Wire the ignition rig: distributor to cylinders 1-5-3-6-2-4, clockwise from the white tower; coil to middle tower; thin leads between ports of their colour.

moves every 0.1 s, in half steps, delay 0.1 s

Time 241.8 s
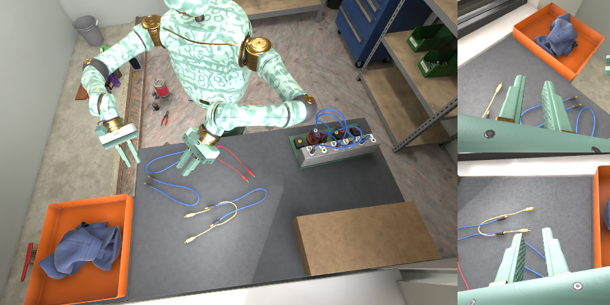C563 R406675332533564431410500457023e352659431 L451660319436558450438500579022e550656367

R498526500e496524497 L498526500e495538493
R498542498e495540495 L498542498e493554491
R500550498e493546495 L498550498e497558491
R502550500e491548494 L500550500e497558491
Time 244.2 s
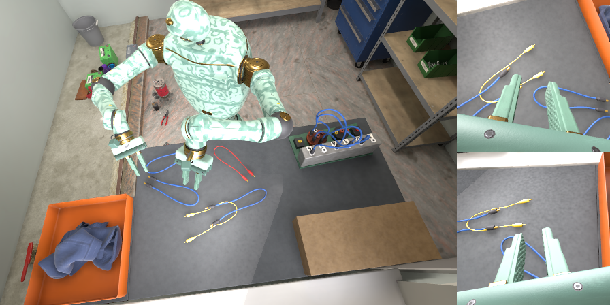C563 R405695331534562429410501457023e348681428 L454681313479585452407499538031e529664358

R498502498 L513510486532448493500
R498502498498500500500e500502498 L513510486531448497500e442468506
R498502498498500498500e498508502 L513512484531448499500
R498502500496500497500 L513512484528446503500
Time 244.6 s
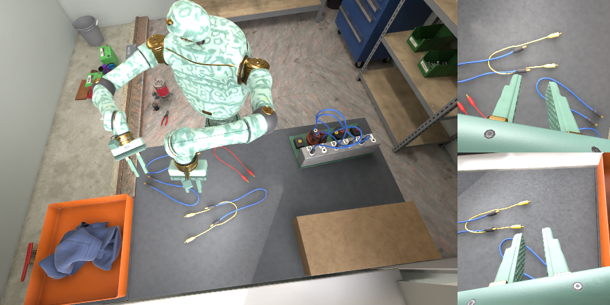C563 R405695330534561428410500457023e348682428 L457684309500596472400499499031e516656359

R498504500 L511516486527446507500
R498504498 L511518486525446508500
R500506498498500500500 L513522484523444510500
R500506498 L513524484520444514500
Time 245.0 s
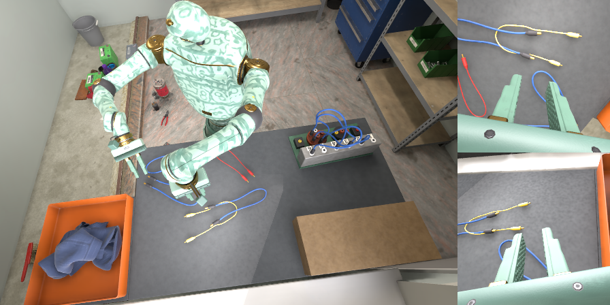C563 R404696329535559427410501457023e347684429 L459687306502600495409500459031e503655360

R498506500498500500500 L511528486516444515500
R498508500 L511530486514444515500
R498508498498500500500 L511534486514442515500
R498510498 L509536483510442514500
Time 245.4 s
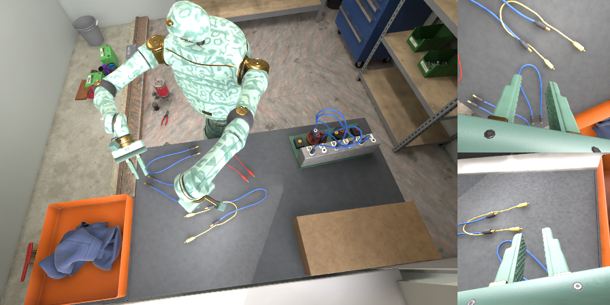C563 R404698329535558427410500457023e347686429 L461693302491599508435500424031e498659360

R498512500 L509542485505442515500
R500512500498500500500 L511546486504440515500
R500514498 L511550486504440515500
R498516500 L508556489502440513500
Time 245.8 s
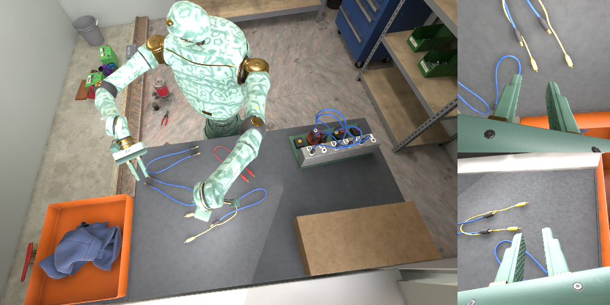C563 R403701328535557426410500457023e347688430 L463703299477597506475500403031e510669356

R498518500 L508566489500440510500
R498520500 L508576489499438508500e546584506
R500524500 L508586489497438506500
R498528500 L505600493497442504500
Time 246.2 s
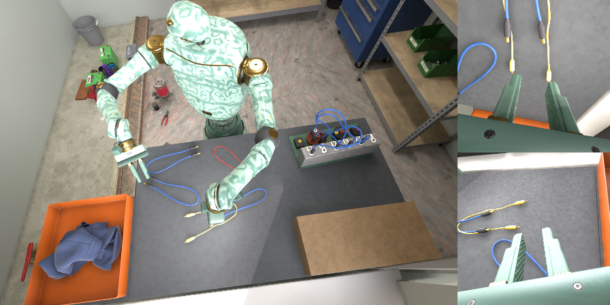C563 R403705328535557426410500457023e347690430 L465718296469595494521500402031e523685356

R498530500 L505606495500452502500
R500526500 L503596496500468502500
R500522502 L502576500500484502500
R500514502 L502554502500494500500
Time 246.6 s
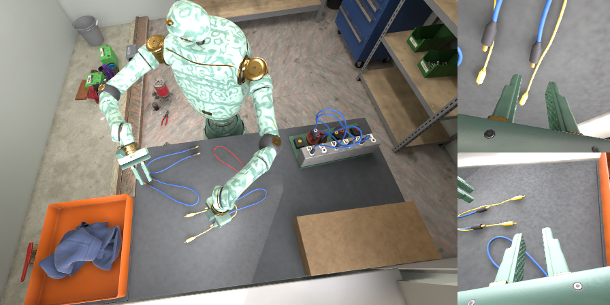C563 R403711327535557426410500457023e348694431 L466740294471594482554500416031e527701360

R500508502 L502532502
L500514502
hold
hold
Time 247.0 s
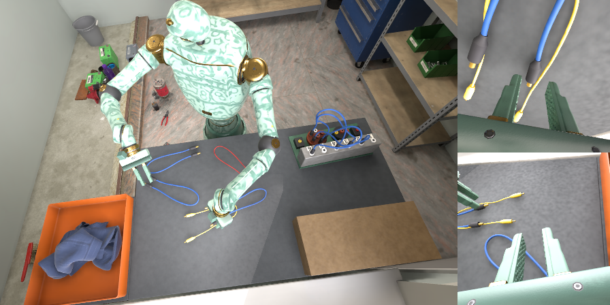C563 R403714327535557426410500457023e348695431 L466748294472594481556500417031e526705361

L509500508500500500487
L516504513500502500500
L521506518
L525510523498504500500
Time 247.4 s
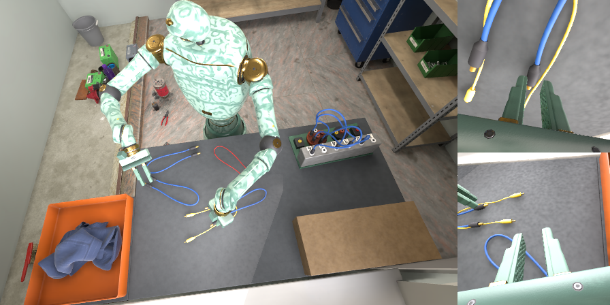C563 R403714327535557426410500457023e348695431 L467748295472594481556500417018e529706362

L523514522
L520518516500502500500
L512516510
L505512505
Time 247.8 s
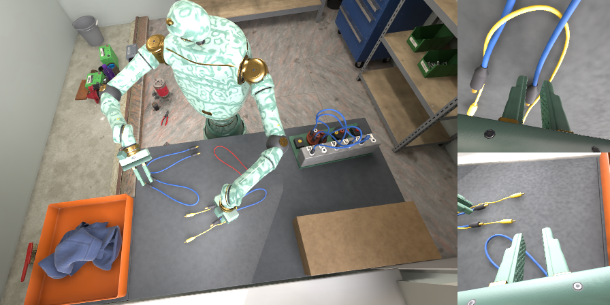C563 R403714327535557426410500457023e348695431 L472752299471594481554499416018e535709364

hold
hold
hold
hold
L500500502
